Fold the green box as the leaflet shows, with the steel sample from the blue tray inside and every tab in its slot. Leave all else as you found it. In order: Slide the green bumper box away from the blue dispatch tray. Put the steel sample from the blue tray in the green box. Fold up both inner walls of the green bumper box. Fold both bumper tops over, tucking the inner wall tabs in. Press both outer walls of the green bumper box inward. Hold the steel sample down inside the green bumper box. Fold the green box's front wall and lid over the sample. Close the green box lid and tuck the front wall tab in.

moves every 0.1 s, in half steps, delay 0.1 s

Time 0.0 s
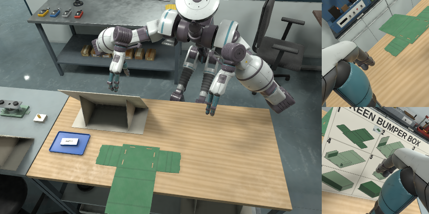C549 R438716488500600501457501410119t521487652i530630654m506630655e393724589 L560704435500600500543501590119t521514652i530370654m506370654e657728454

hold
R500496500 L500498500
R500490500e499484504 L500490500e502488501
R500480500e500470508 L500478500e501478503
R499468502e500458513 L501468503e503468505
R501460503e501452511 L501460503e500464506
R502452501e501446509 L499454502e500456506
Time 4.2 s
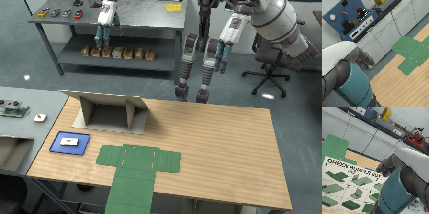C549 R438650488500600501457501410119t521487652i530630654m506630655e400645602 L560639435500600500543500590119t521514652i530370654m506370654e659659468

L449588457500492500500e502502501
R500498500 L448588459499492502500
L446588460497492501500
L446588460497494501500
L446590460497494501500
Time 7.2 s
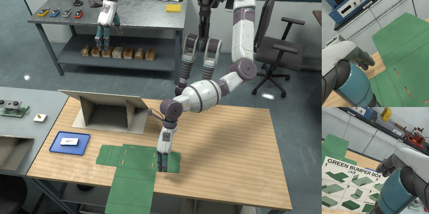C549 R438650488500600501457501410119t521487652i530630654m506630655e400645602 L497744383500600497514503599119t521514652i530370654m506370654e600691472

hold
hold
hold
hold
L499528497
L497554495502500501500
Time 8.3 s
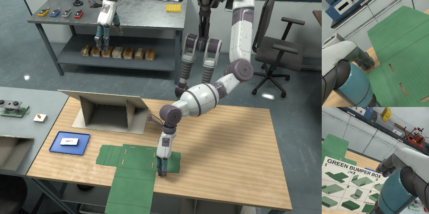C549 R438649488500600501457501410119t521487652i530630654m506630655e400645602 L496753383499600498514502599119t521514652i530370654m505370654e597694474

hold
hold
hold
hold
L502510501t500497501i500503501m500505501
L501506498504500499500t500494502i500507501m500508501
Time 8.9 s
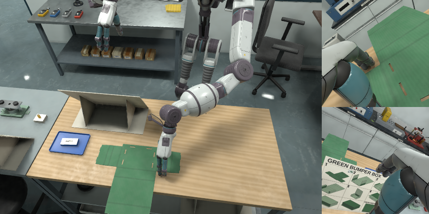C549 R439650489500600501457501410119t521487652i530630654m506630655e400646602 L496754383499600497514503599119t521513652i530371654m506369654e597695475

L501504498t500490502i500510501m500512501
Lt500488501i500510500m500513501
Lt500489500i500503499m500513500
Lt500496501i500501500m500500501
Lt500497502i500501501m500498501
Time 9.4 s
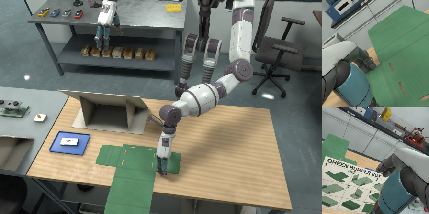C549 R438649488500600501457501410119t521487652i530630654m506630655e400645602 L496753383499600498514502599104t521505653i530380654m505380654e597694474

L502508501t500492501i500508501m500503500
hold
hold
hold
L531508495503502499500t501493501m500503501
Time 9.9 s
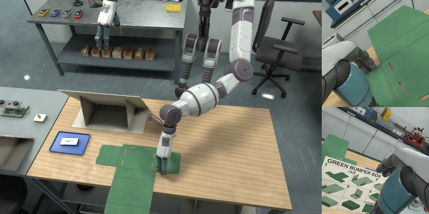C549 R438649488500600501457501410119t521487652i530630654m506630655e400645602 L496753383499600498514502599100t521503653i530385655m506380654e597694475

L559508491t501491501i500504500m500504500
L581508488503502499500t500491501i500505501m500504501e575504494
L581508488502504501500t500491501i500506501e575502494
L584508486t499490501m500504501e578500497
L586510487502504501500t499491501i499506500
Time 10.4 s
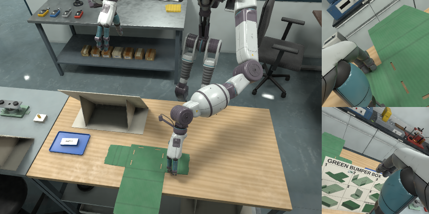C549 R439649488500600500457501410119t521487652i530630654m506630655e400645602 L512753380499600498517502599092t522497654i530387655m506383655e613695474

L593510489503506499500t500491501m500503500
L604510489501506498500t499492500i499506500
L609510488501508498500t500491500m500503500
L610510489502508501500t499492500m500502500e595490511
L610510489502508501500t499495500i500504500e595486511
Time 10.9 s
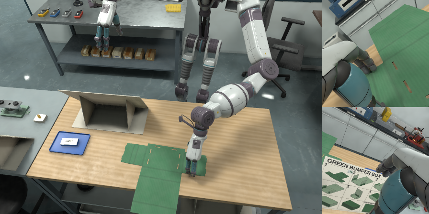C549 R438649488500600500457501410119t521487652i530630654m506630655e400645602 L536753378500600499523501597089t523496654i530388655m506384655e634694475

L612510489502508501500t499498500i500502500m500501500e592484514
L611510493501508498500t499500500i500501500m499500500e589486517
L613510495501508498500t499501500i500499500m500499500e590482522
L608510511502510501500t498502500e594482527
L607510525502510501500t498503500i500499500e599478533
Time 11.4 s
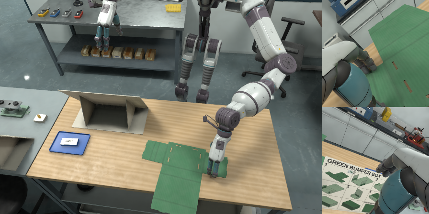C549 R438649488500600500457501410119t521487652i530630654m506630655e400645602 L559753377500600499529502596090t523496654i530388655m506384654e652691479

L603510541500512500500t498501500m500501500e603474539
L600510548501512498500
L596510553502514501500t498498500i500501500m500503500
L593510556502514501500i500504500
L586508560502512501500
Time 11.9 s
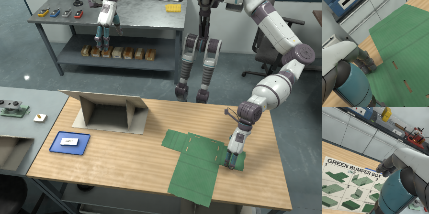C549 R438650488500600500457501410119t521487652i530630654m506630655e400645602 L585753389499600499539501592090t523495654i530387655m506383654e681682490

L574508565500512500500i500503500
L564508570502512501500t499500500i500502500m500502500
L556508574502510501500t499500500i500501500
L549508576502510501500t499501499m500501500
L544508573500510500500
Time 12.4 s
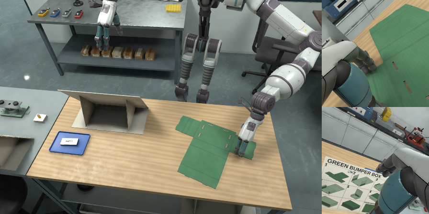C549 R438649488500600500457501410119t521487652i530630654m506630655e400645602 L600753406499600499547502588090t522496654i530388655m506384654e698671501

L531508549t499502500
hold
Lt500502500i499500500
hold
Li500497500
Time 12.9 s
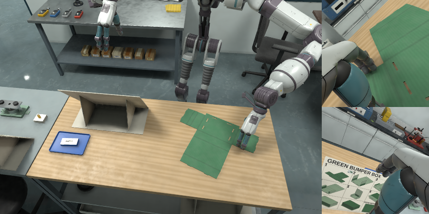C549 R438649488500600501457501410119t521487652i530630654m506630655e400645602 L603753412499600499550502587091t521497653i529389655m506384654e703666504

L503506503t500502500i500496500m500499500
L503504503t500507501i500492501m500495501
L502502501t501509501i500491501m500490501
L502500501t501513499i500492500m500489500
L502496501t501511497i500493499
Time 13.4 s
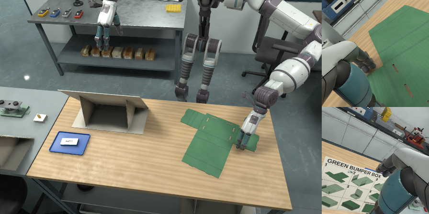C549 R438649488500600501457501410119t521487652i530630654m506630655e400645602 L603753412499600499550501587109t521506654i529377655m506375655e703666505

L502486501500500500500t500509497
L496462492500504500500e502480492
L490434480500508500500t500501500
L477418466500512500500t500498501
L468418454502516501500
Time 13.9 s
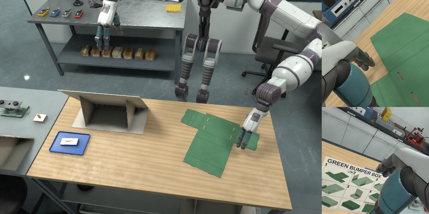C549 R439649488500600500457500410119t521487652i530630654m506630655e400646602 L602741409500600499554501584119t521513652i529373654m506372654e703662503

L460426446502518501500
L460430441500518500500
L467446452500514500500
L482472476500508500500
L495494494
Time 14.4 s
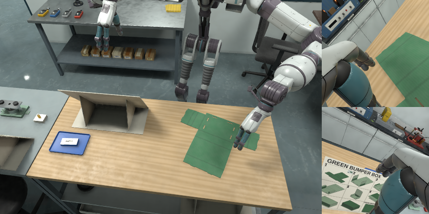C549 R438649488500600501457501410119t521487652i530630654m506630655e400646602 L593727398499600500564501576119t521512652i529373654m506372654e695665495

hold
hold
hold
hold
hold
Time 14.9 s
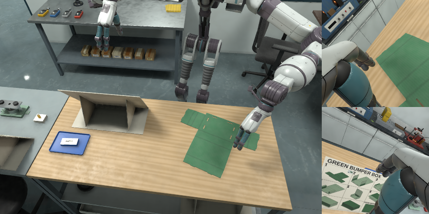C549 R438649488500600501457501410119t521487652i530630654m506630655e400646602 L594726398499600499564501576119t521512652i529373654m506372654e695665495

L502502501
hold
hold
hold
hold
B503500497
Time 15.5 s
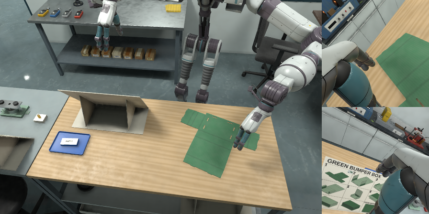C549 R438649488500600501457501410119t521487652i530630654m506630655e400646602 L594727398499600499564501577119t521512652i529373654m506372654e695665495

B510499487
B521498473
B533497457
B544496444
B552495433
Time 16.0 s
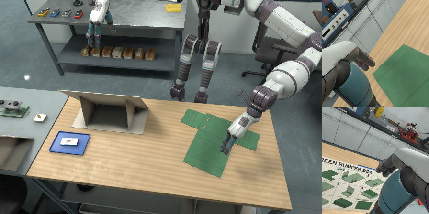C549 R422649493500600500448500415119t521487652i530630654m506630655e394646610 L566726387499600499572502569119t521512652i529373654m506372654e677665472

B558494426
B561493422
L499498502 B562492420
B560492421
B557493426
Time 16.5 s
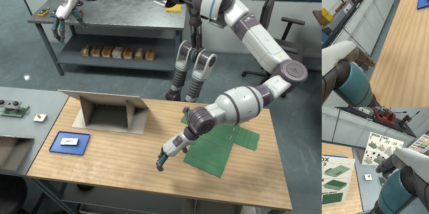C549 R379649511500600500427501432119t521487652i530630654m506630655e385646631 L490727370499600500588501548119t521512652i529373654m506372654e620665423

B551495434
B543496445
B533497457
B521498471
B510499486
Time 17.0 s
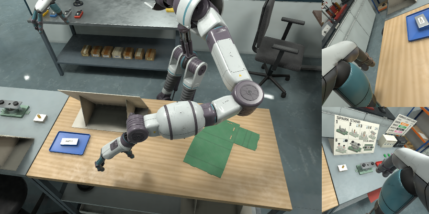C549 R353650529501600500416501446119t521487652i530630654m506630655e381646647 L438727371500600500595500531119t521512652i529373654m506372654e576665400

hold
hold
hold
hold
hold
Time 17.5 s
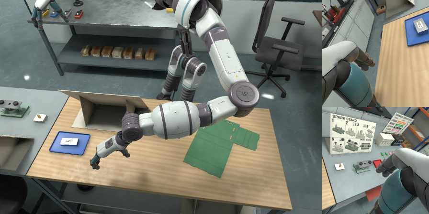C549 R354649531500600500416500446119t521487652i530630654m506630655e381646648 L438727372499600500595501531119t521512652i529373654m506372654e575665400

hold
hold
hold
hold
hold
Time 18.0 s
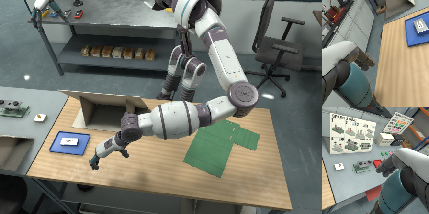C549 R353649531500600500416501446119t521487652i530630654m506630655e381646648 L437727372499600500595501531119t521512652i529373654m506372654e574665400

L461508523502506501500t500498501
L425516546504510501500i500501500m500502500
L401522563506514502500
L399520561504514501500
L401520561504514501500
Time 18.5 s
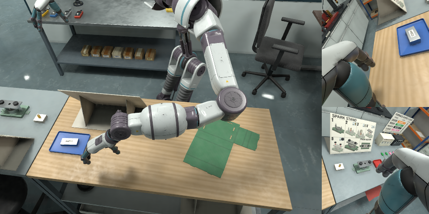C549 R353650531501600500416501446119t521487652i530630654m506630655e381646648 L420730381498600503597501523115t522509653i529374654m506374654e560674400

L405520562503514503500
L406520561505514504500e412534512
L406520561505514504500e411530516
L402520559503514503500e408528519
L403520562503514503500
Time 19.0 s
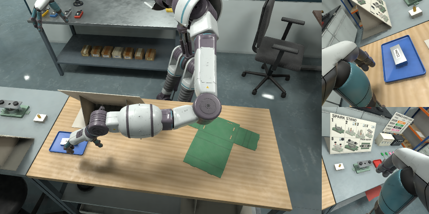C549 R353649531500600500416501446119t521487652i530630654m506630655e381646648 L396735396497600508599502511115t522509653i529374654m506374654e537683404

L404520560503514503500
L406520561505514504500
L404520558505514504500
L411520556504512501500
L442512538502508501500
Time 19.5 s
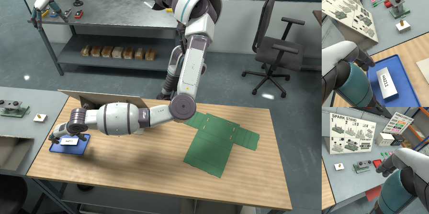C549 R353649531500600501416501446119t521487652i530630654m506630655e381646648 L372740411497599512600503498115t522509653i529374654m506374654e513689412

L476504516
L501502498499500502500
hold
hold
hold
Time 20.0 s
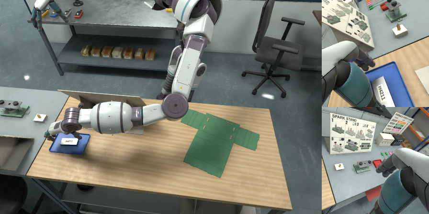C549 R354649531500600500416501446119t521487652i530630654m506630655e381646648 L369741413496599512600504497115t522509653i529374654m506374654e510689413

L499530502t500498500i500502500m500502500
L499556502501502498500t500497501i500502501m500501500
L504564501t500491502i500507502m500504501e495516511
L501542498t500499500i500501500m500501500
L501528498t500494501i500504501m500503500
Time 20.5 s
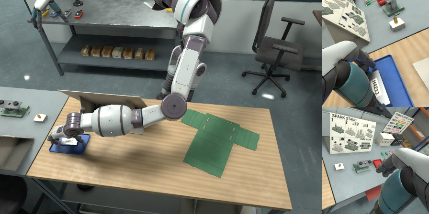C549 R353650531501600500416501446119t521487652i530630654m506630655e381646648 L369750413498599513600503496107t522504654i529378656m506376655e509692415

L501528503t500489501i500506501m500504500
L501522503t500503499i500498499m499500500
Lt500501500i500497499m500501500
Lt500496501i500498500m500503501
hold
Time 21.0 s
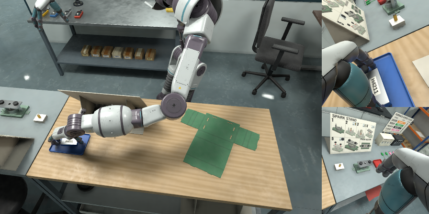C549 R354650531501600500416501446119t521487652i530630654m506630655e381646648 L369752413497599512600503496107t521505654i529378655m506378654e508693416

Lt500496500i500502500m500501501
L504516501t500489502i500505501m500505501
L502508501t501480502i500510501m500508501
L502502501t501474502i500513502m500511501
Lt501476501i500511501
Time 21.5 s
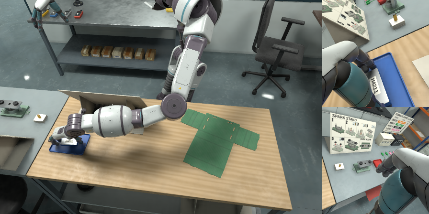C549 R354650531501600500416501446119t521487652i530630654m506630655e381646648 L369752413498599512600503496095t521499655i529387657m506381655e509693416

Lt501481500i500509500m500506500
Li500511500m500505500
Lt501482500
Lt501482499i500512500m500505500
Lt501481499
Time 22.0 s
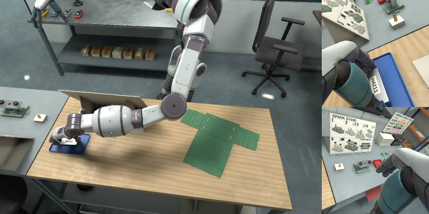C549 R353649531500600500416501446119t521487652i530630654m506630655e381646648 L369751413498599512600502496086t521493655i530388657m506387655e509692415

hold
Lt501480499i500513500m500506500
hold
L500506500500500500500t501479499m500507500
hold
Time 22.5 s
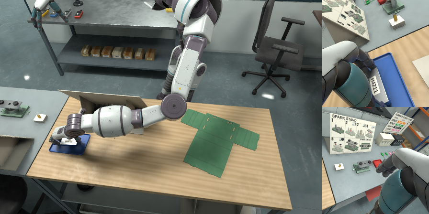C549 R353649531500600500416501446119t521487652i530630654m506630655e381646648 L369751413498599512600503496085t521493654i530389656m506387655e509692415

Lt502478499i499514500
L500504500
L500496500
L500484500t502477499i500515500m500508500
L500468500
L499454497
L506450487
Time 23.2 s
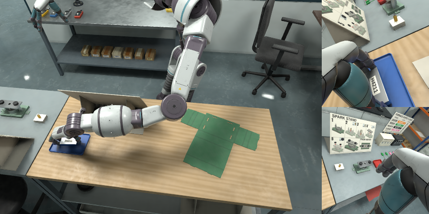C549 R353649530501600500416501446119t521487652i530630654m506630655e381646648 L369749413498599512600502496085t522493654i530389656m506388655e509692415

L514450475
L524458457
L528468452
L523486465
hold
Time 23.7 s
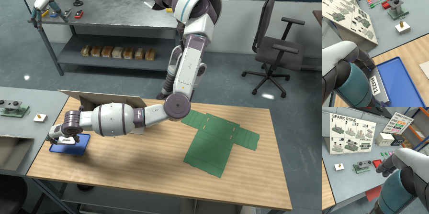C549 R353649531501600500416501446119t521487652i530630654m506630655e381646648 L374738405498599512600503496085t522493654i530389656m506388655e514687411

hold
hold
hold
L500498500
hold
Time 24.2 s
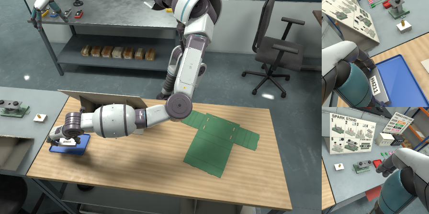C549 R353649531501600500416501446119t521487652i530630654m506630655e381646648 L374738404498599512600503496085t522493654i530389656m506388655e514687411

L502496501t500477499m500507499
hold
hold
hold
B499501501
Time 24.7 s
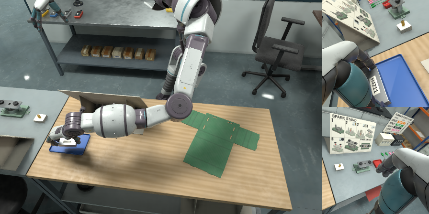C549 R353649531501600500416501446119t521487652i530630654m506630655e381646648 L374738404498599512600503496085t521493654i530389656m506388654e514687411

B496503503
B492507507
B487512510
B482516514
B477520517
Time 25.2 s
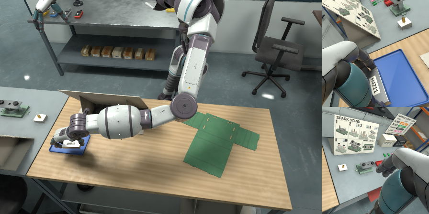C549 R358650527501600500417501445119t521487652i530630654m506630655e383646645 L382738401498599512600502498085t521493654i530389656m506388654e520687410

B473523521
B469526524
B465529527
B462532530
B459534532
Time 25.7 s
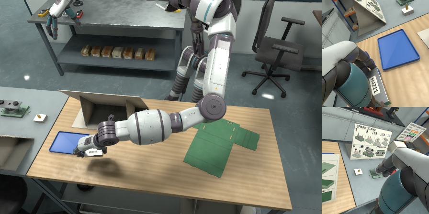C549 R384650509501600500422501437119t521487652i530630654m506630655e399646628 L419738386497599512600502507085t521493654i530389656m506388654e557687407

B457536534
B454538535
B453539536
B452540537
B451540537
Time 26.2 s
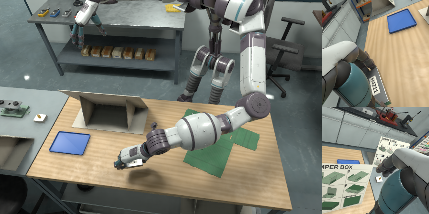C549 R417650491501600501430501429119t521487652i530630654m506630655e416646613 L465738372495599512598503518085t521493654i530389656m506388654e595687409

B451540538
B451540537
B452539537
B454538535
B456537534
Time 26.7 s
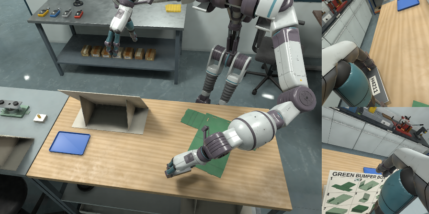C549 R462649473500600501440501420119t521487652i530630654m506630655e447646593 L527738363493599511595503532085t521493654i530389656m506388654e655687418

B458535533
B461533531
B464530528
B468528525
B471524522
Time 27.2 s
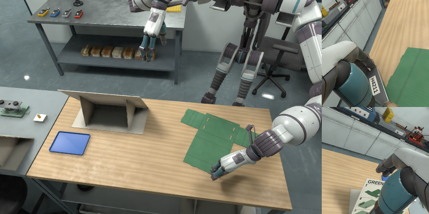C549 R497649464500600501449501414119t521487652i530630654m506630655e468646582 L572738361492599510591503541085t521493654i530389656m506388654e693687430

B476521519
B480517515
B485513512
B489509508
B494505505
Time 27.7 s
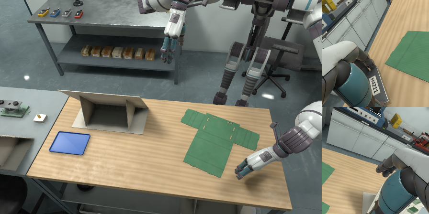C549 R514649462500600501453501412119t521487652i530630654m506630655e480646577 L595738363492599510589503546085t521493654i530389656m506388654e712687437

hold
hold
hold
hold
hold
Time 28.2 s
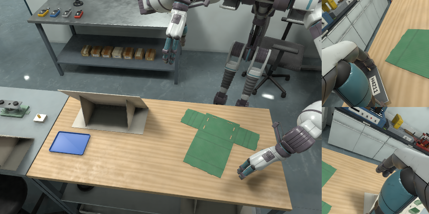C549 R514650461500600501454501411119t521487652i530630654m506630655e480646577 L595738362492599510589502546085t521493654i530389656m506388654e713687437

hold
L491498541500490500500
L479502581500480500500
L470506610500476500500t503477499i499516500m501508499
L472502609500476500500
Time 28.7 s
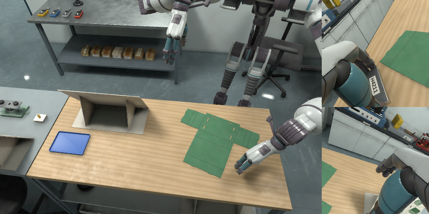C549 R514650461500600501454501411119t521487652i530630654m506630655e480646577 L592740375491599509583502556085t521493654i530389656m506388654e718690440

L472500609500476500500
L473504605500476500500
L472504604500476500500
L472504604500476500500
L471504606500474500500
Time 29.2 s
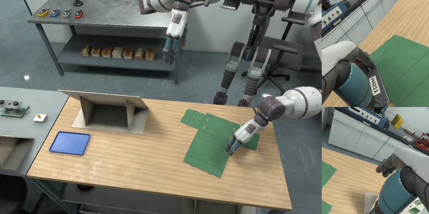C549 R514650461500600501454501411119t521487652i530630654m506630655e480646577 L585741401489599506569503572085t522493654i529389656m506388654e721699446

L471504606500474500500e476542524
L471504606500476500500e469542524
L472504604501478498500e463544526
L474510597501478498500e459546529
L478516583501480498500t500477499m500507499e460542527
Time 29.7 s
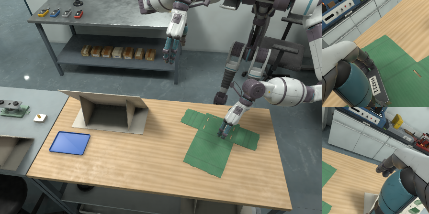C549 R514650461500600501454501411119t521487652i530630654m506630655e480646577 L578743424488599504554503584085t522493654i529389656m506388654e715708452

L485532554501488498500e476532524
L494544527e490524518
L500538506e500512513
L501526503e502508507
L501510498e501502503
